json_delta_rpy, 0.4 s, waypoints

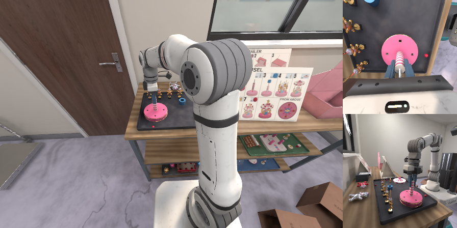R 525 225 115, 0 0 -100, -99 -13 0, 23. Base. Camera 5 147 518, 71 -3 -71, -4 -100 0

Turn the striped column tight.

{"arm": {"position": {"x": 0.0, "y": 0.1, "z": -0.3}, "rotation": {"roll": 0.3, "pitch": -0.4, "yaw": -58.5}, "grip": 0.12}, "base": {"forward": 0.1, "left": 0.0, "turn_left": 0.0}}
